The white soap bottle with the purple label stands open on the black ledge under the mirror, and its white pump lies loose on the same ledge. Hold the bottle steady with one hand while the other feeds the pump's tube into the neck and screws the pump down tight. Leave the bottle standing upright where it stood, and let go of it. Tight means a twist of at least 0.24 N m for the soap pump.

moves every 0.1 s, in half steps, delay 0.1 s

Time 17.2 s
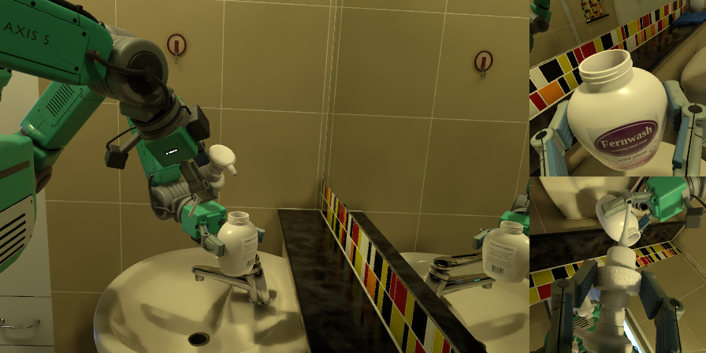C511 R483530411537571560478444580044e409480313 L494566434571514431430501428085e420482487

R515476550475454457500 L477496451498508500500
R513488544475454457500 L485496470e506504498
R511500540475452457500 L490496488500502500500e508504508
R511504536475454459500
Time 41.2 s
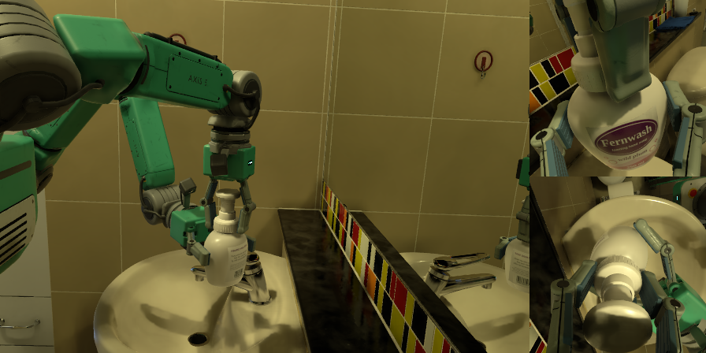C511 R489554426499600501405499532045e441493356 L490566425568514428427500432085e420483485

hold
hold
hold
hold
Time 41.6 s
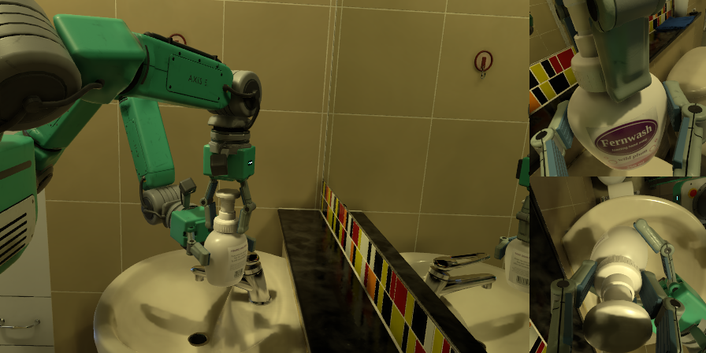C511 R489554426499600501405499532045e441493356 L490566425568514428427500432085e420483485

hold
hold
hold
hold
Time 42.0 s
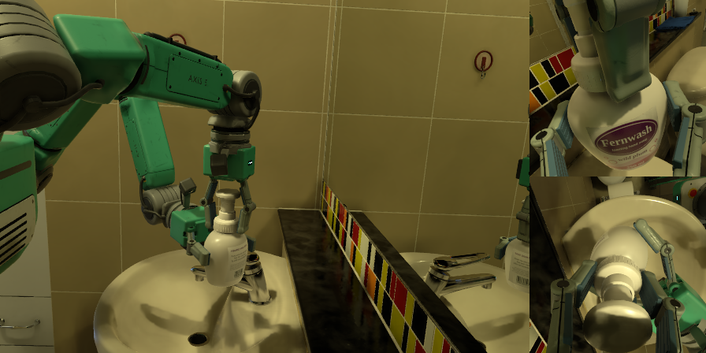C511 R489554426499600501405499532045e441493356 L490566425568514428427500432085e420483485

hold
hold
hold
hold
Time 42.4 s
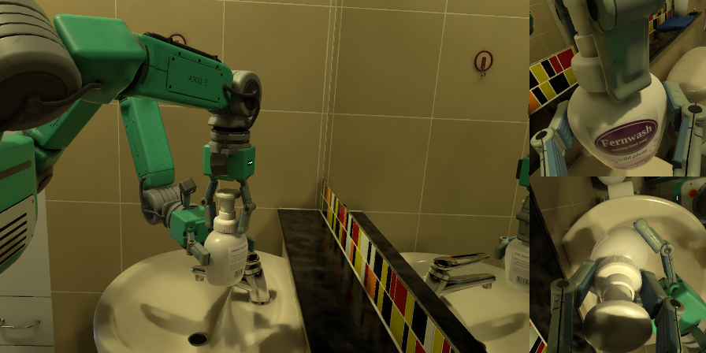C511 R489554426499600501405499532045e441493356 L490566425568514428427500432085e420483485

hold
hold
hold
hold
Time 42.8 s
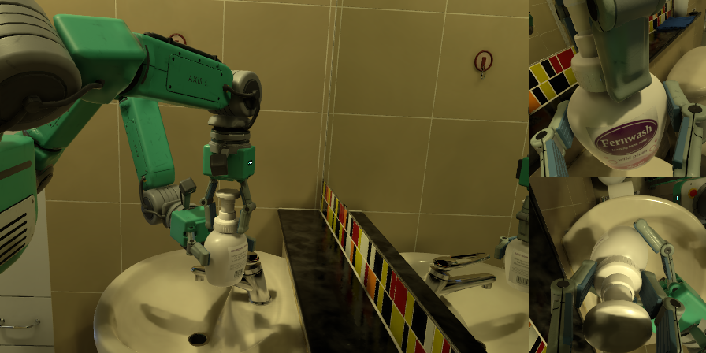C511 R489554426499600501405499532045e441493356 L490566425568514428427500432085e420483485

hold
hold
hold
hold
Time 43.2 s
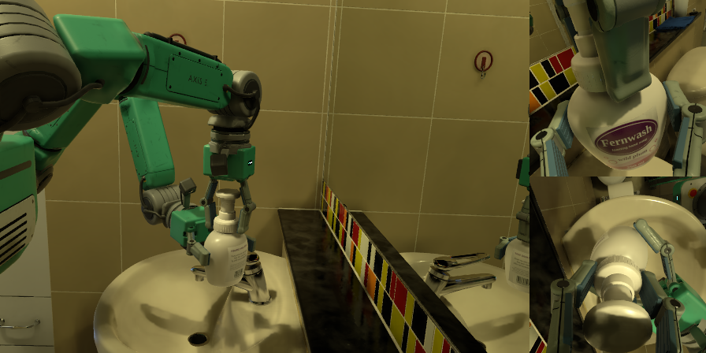C511 R489554426499600501405499532045e441493356 L490566425568514428427500432085e420483485

hold
R496496500500516498500
R496496500500532498500
R498496500500540500500
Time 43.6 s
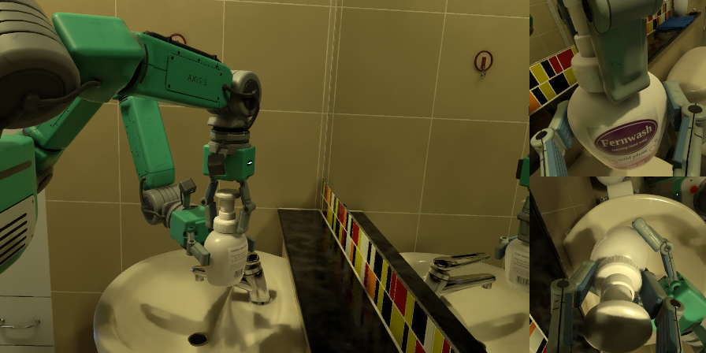C511 R489554426500600501408500539045e441492356 L490566425568514428427500432085e420483485

R498498500500548500500
R498496500500572500500
R496496500500594500500e484484522
R496496502498606500500
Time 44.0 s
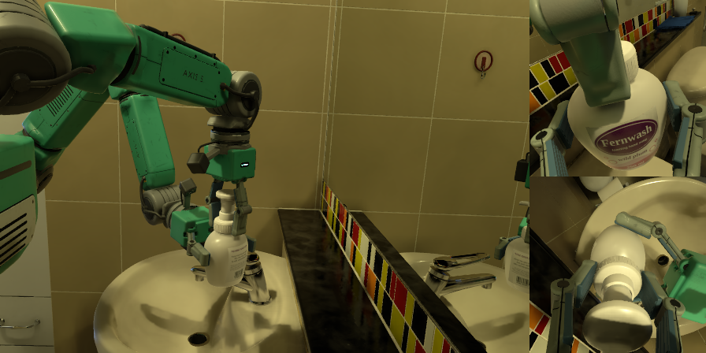C511 R489554426500600501434499575045e438489358 L490566425568514428427500432085e420483485

R498498502500610500500
R498496502500612500500e479482532
R498496500500610500500
R496498500500606500500
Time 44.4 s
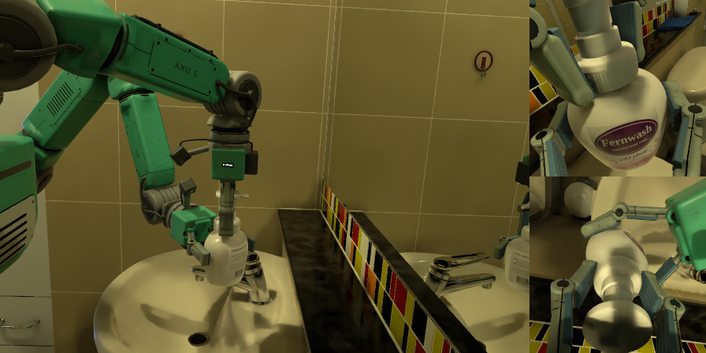C511 R489554426500600501507499600045e432484364 L490566425568514428427500432085e420483485

R496498500500600500500
R496496500500592500500e481492532
R498496500500584500500
R498498500500574500500
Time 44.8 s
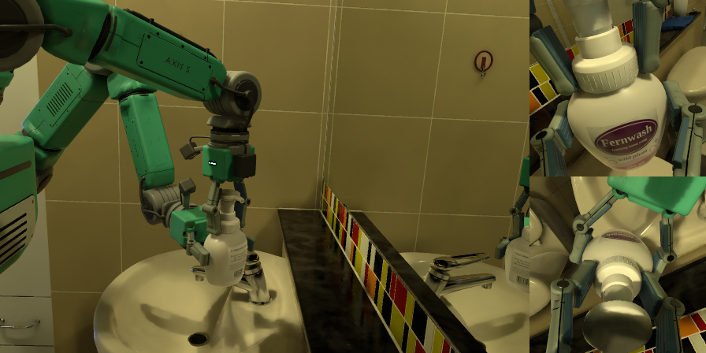C511 R489554426499600501575500566045e425480372 L490566425568514428427501432085e420483485

R498496500500564500500
R496496500500554500500
R498496500500546500500
R498498500500540498500
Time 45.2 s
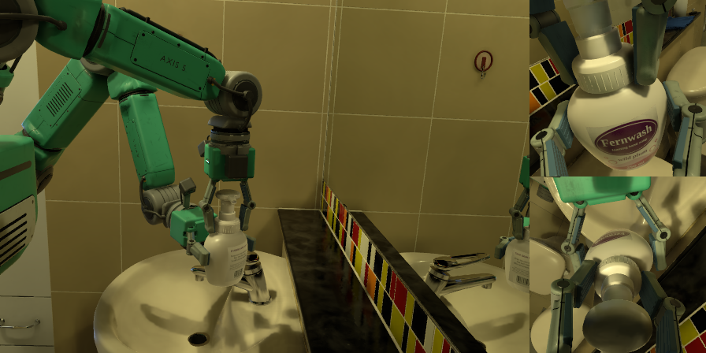C511 R489554426499600501595501531045e422479377 L490566425567514427427500432085e420483486

R498498500500534498500e498502510
R496498500500528498500
R498496500500522500500
L498496500500496502500
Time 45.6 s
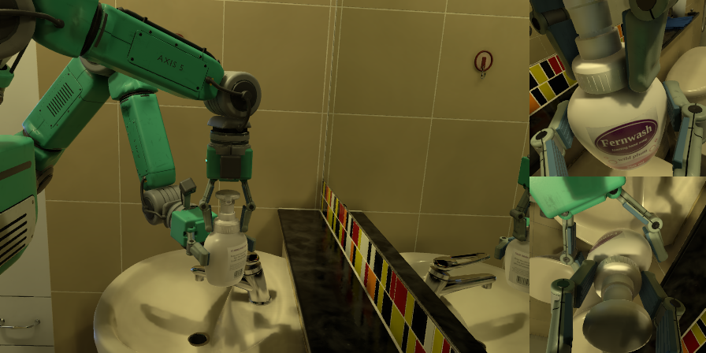C511 R489554426500600500599500513045e421479378 L490566425567514427426500433085e420483486

hold
R498498498500504498500 L498498500500496500500
hold
hold
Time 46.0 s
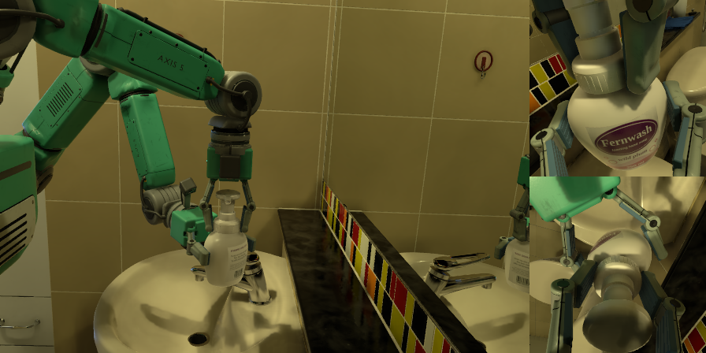C511 R489554426499600500600501510045e421479379 L490566425567514427427500432085e420483486

R498496500 L498496500
hold
hold
hold
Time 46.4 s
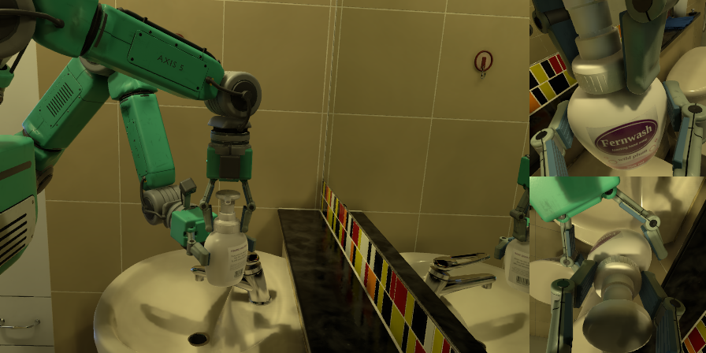C511 R489554426499600500600500510045e421479379 L490566425567514427427500432085e420483486

hold
hold
hold
hold
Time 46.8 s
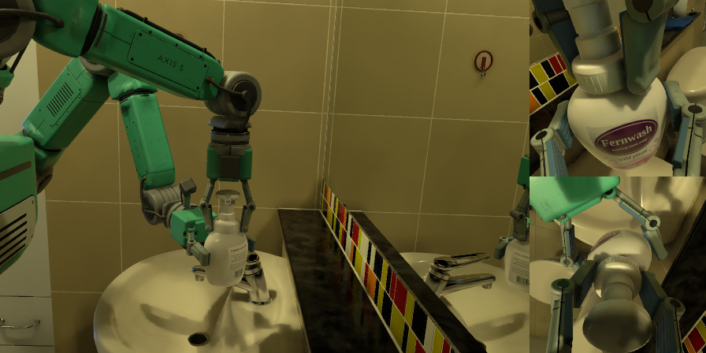C511 R489554426500600500600500510045e421479379 L490566425567514427427500432085e420483486

hold
hold
hold
hold
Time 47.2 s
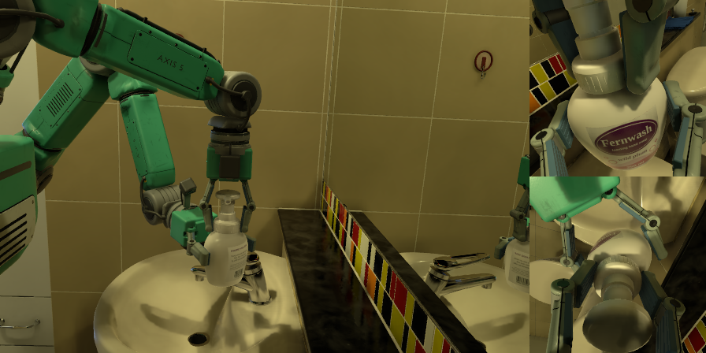C511 R489554426500600500600500510045e421479379 L490566425567514427427500432085e420483486

hold
hold
hold
hold
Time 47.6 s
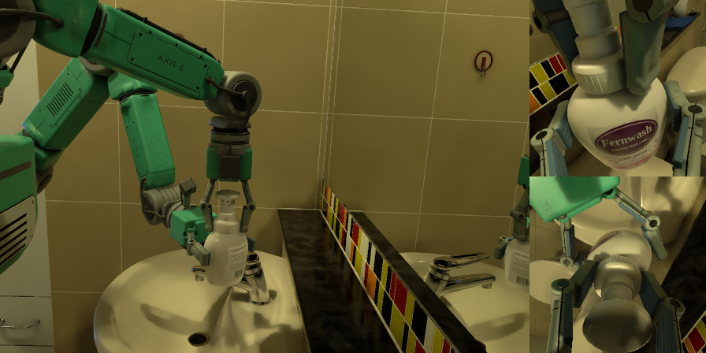C511 R489554426500600500600500510045e421479379 L490566425567514427427500432085e420483486

hold
hold
hold
hold
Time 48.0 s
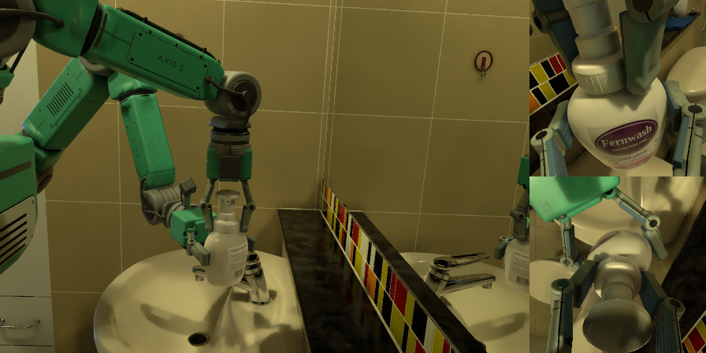C511 R489554426500600500600500510045e421479379 L490566425567514427427500432085e420483486

hold
hold
hold
hold
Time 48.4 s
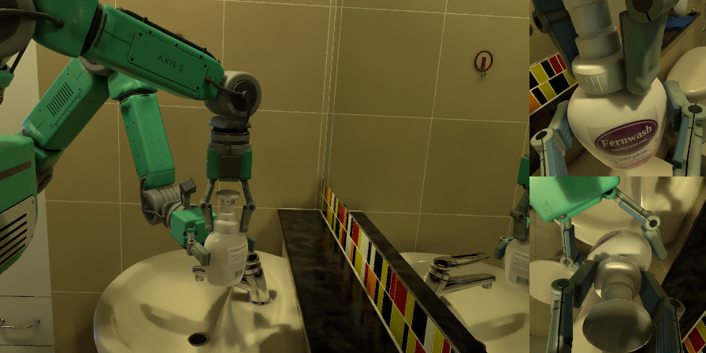C511 R489554426500600500600500510045e421479379 L490566425567514427427500432085e420483486

hold
hold
hold
hold
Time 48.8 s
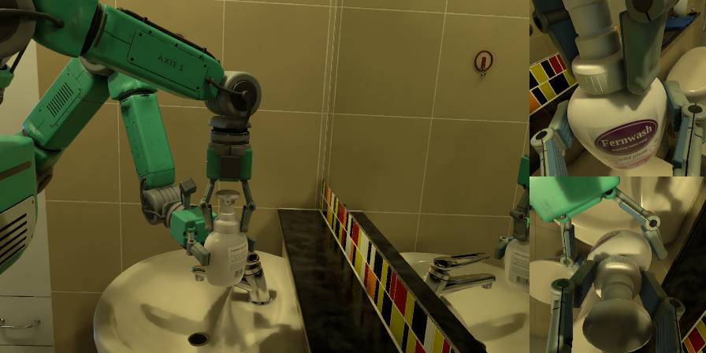C511 R489554426500600500600500510045e421479379 L490566425567514427427500432085e420483486

hold
hold
hold
hold
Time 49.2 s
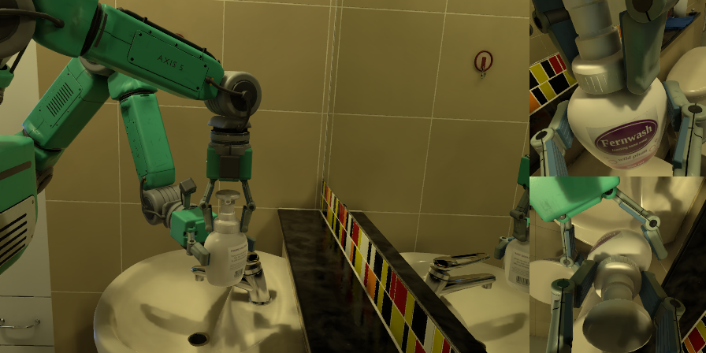C511 R489554426500600500600500510045e421479379 L490566425567514427427500432085e420483486

hold
hold
hold
hold
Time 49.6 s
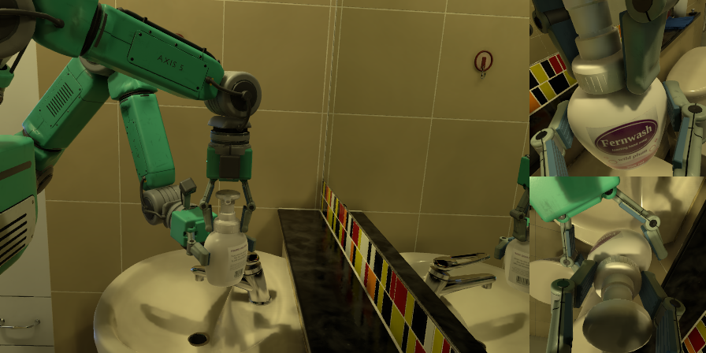C511 R489554426500600500600500510045e421479379 L490566425567514427427500432085e420483486

hold
R498496500502502500513
hold
hold
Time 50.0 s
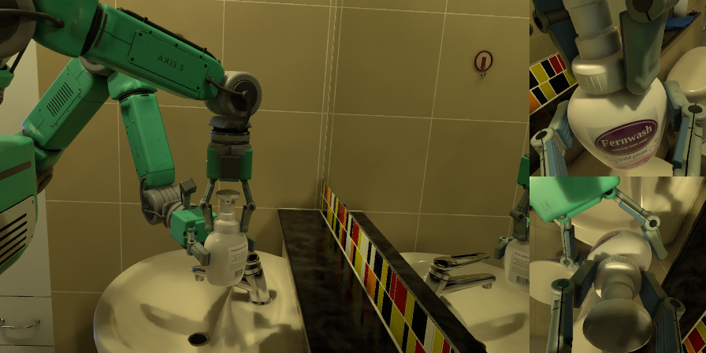C511 R489554426499600501599501510045e421479379 L490566425568514428427500432085e420483486

hold
hold
hold
R496494498
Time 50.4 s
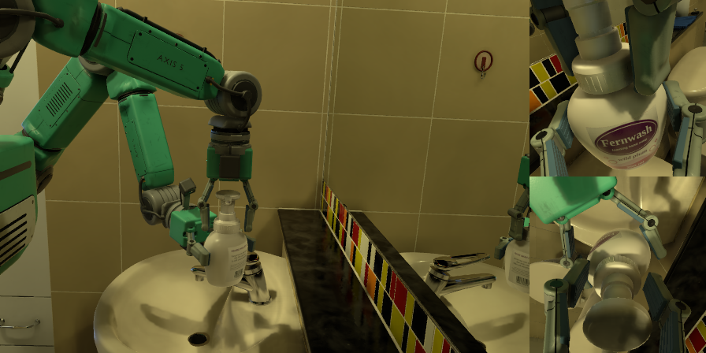C511 R489554426499600501600500509058e421479379 L490566425568514428428500431085e420483485

R496480498 L498496500500502500500
R496460500500500500504
R496434500
R490418502500500498519
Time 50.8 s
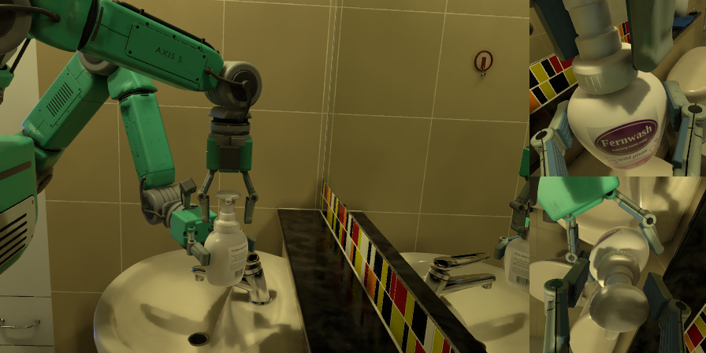C511 R489549426499600501600501509058e420478379 L490566425568514428427500432085e420483486

R476414509500500496500
R458424519498500496504e472482501 L498496502
R439444529498500496500e472480489 L502496514500498498500
R435466531500500494500e476482481 L509496530500496498500
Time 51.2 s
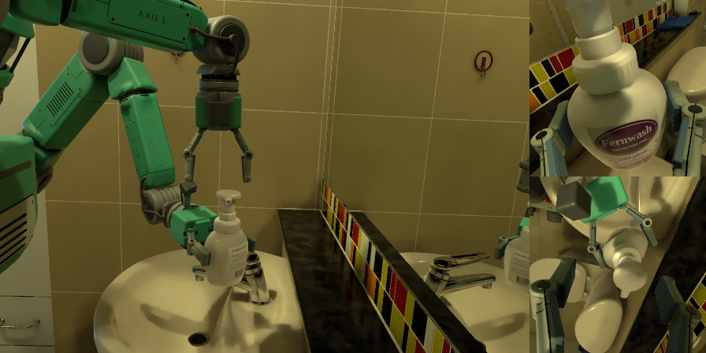C511 R481532430502600500600497509081e412473378 L491566426568514428427500431085e420483486

R447480525e484488484 L519498552500494500500
R464488517500500498500e492494492 L526496573500490500500
R484494508 L534496589500488500500
R494498502500500500500 L536496595500488500500
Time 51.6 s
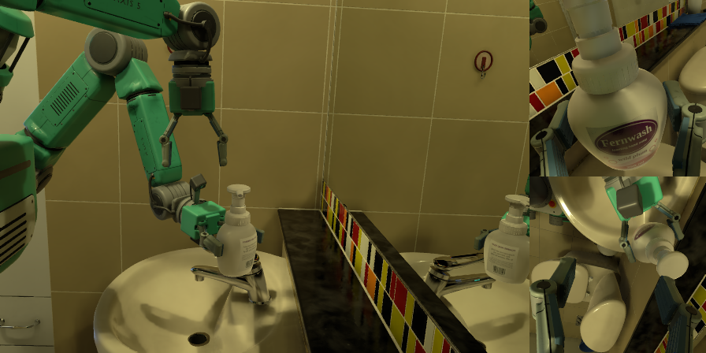C511 R473529434505600500599495509081e409471375 L495566437572514432431500428085e421483491

L536496597500488500500
L536496597500486500500
L536496597500486500500e505508548
L536496595500486500500e505510546
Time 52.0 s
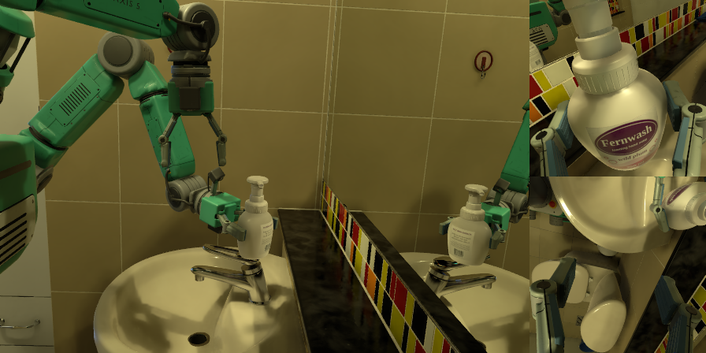C511 R473529434505600501599495509081e408471375 L504566461578514439439500421085e422484506

L536496595500488500500e505512546
L536496595500488498500
L536496595500486498500
L536496595500486500500
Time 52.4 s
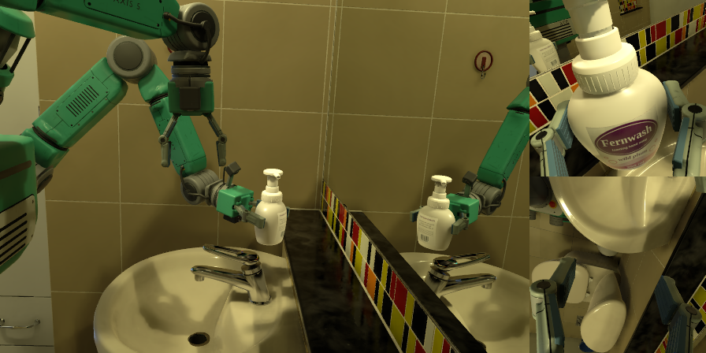C511 R473529434505600501599495509081e408471375 L511566479583513445445500417085e422485514

L536494593500486500500
L538498585500488500500e509520532
L543506567500488500500
L549512547500490500500
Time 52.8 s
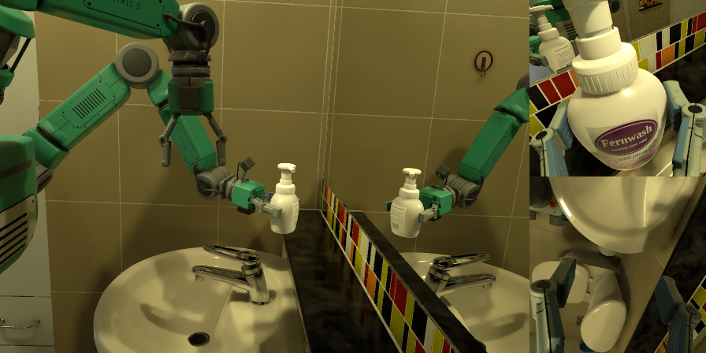C511 R473529434505600500599495509081e408471375 L520567498587513453452500412085e423489523

L555520525500490500500
L558524511500492500500
L554526501502492498500
L544524499502494498500
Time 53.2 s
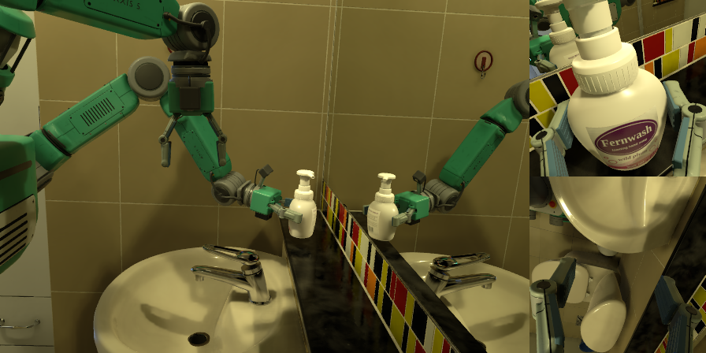C511 R473529434505600500599495509081e408471375 L532572504590513458458500409085e429496524

R496496498 L528520497500496500500
L516514496
L506508496
L500504496
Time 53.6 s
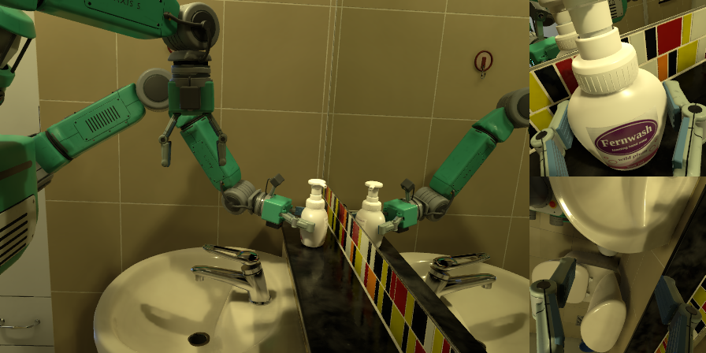C511 R473529434505600500599495509081e408471375 L538577504591513460460500408085e435502523

hold
L498500498
hold
hold
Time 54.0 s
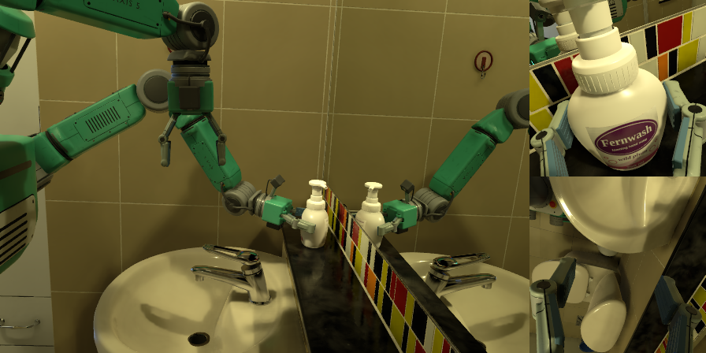C511 R473529434505600500599495509081e408471375 L538577504591513461460500408085e435503523

hold
hold
R500498496
hold
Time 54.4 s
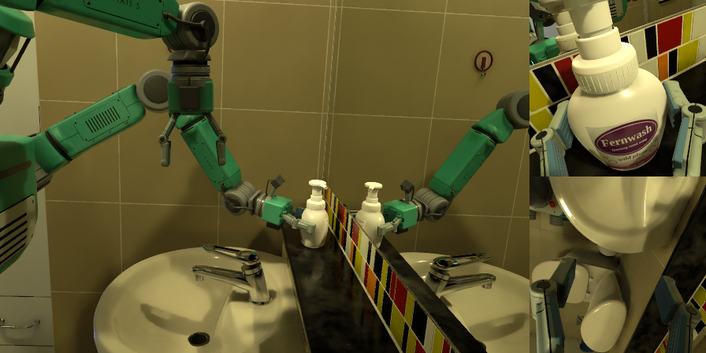C511 R473529434505600500599495509081e408471375 L538577504591513461460500408085e435503523

hold
hold
hold
hold
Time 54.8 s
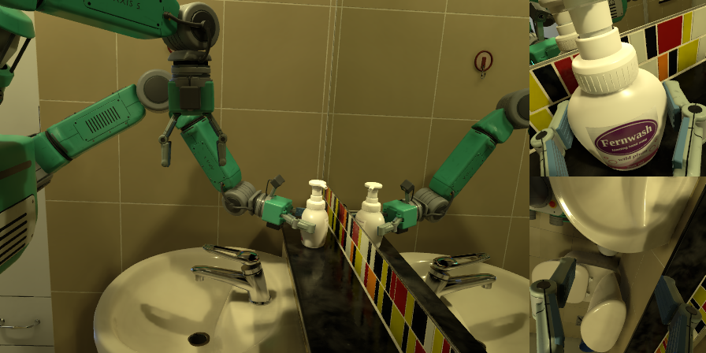C511 R473529434505600500599495509081e408471375 L538577504591513461460500408085e435503523

R498498496
hold
hold
hold
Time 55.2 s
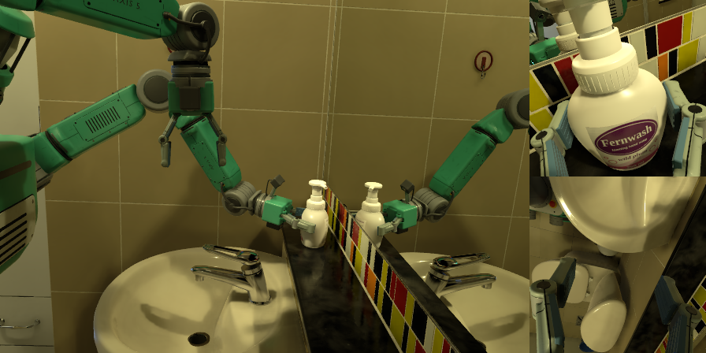C511 R473529434505600500599495509081e408471375 L538577504591513461460500408085e435503523

hold
hold
hold
L498496498500500500500
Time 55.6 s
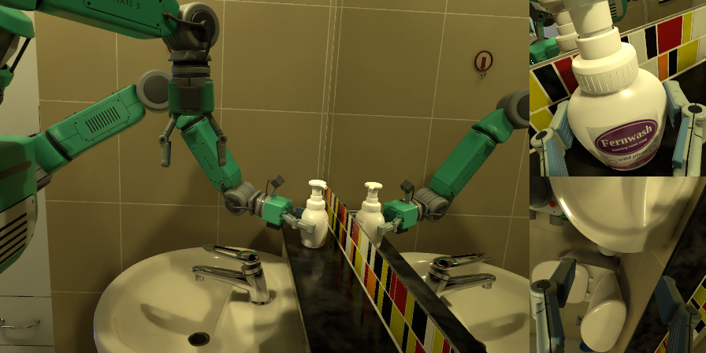C511 R473529434505600500599495509081e408471375 L538577504591513461460500408085e435503523

hold
hold
hold
hold
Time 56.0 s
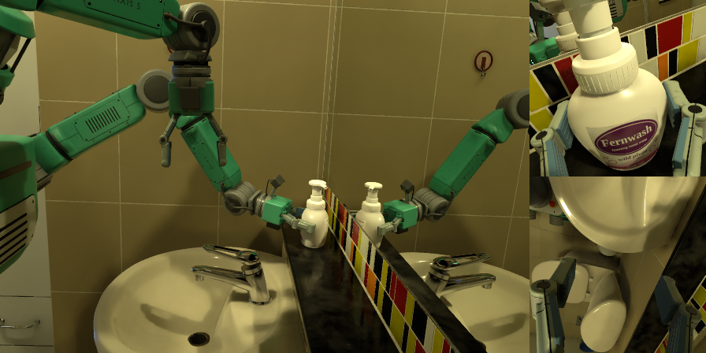C511 R473529434505600500599495509081e408471375 L538577504591513461460500408085e435503523

hold
hold
hold
hold
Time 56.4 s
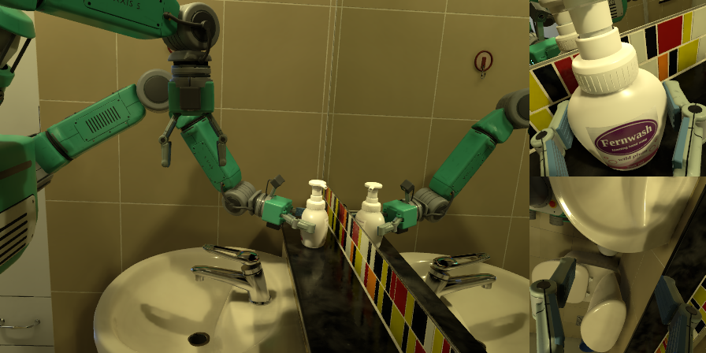C511 R473529434505600500599495509081e408471375 L538577504591513461460500408085e435503523

L498496498500500500523
hold
hold
hold
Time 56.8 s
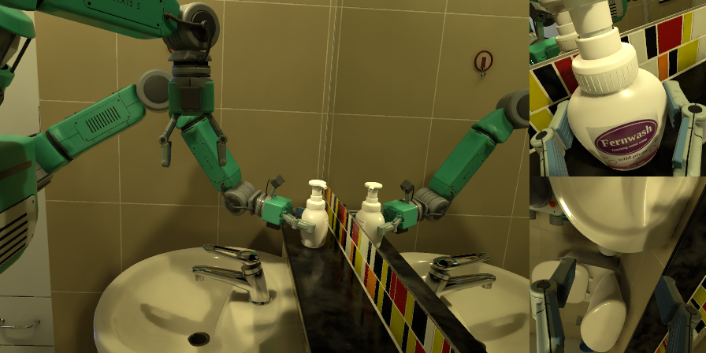C511 R473529434505600500599495509081e408471375 L538577504591513461460500408087e435503523

hold
hold
L494496500
L484496502
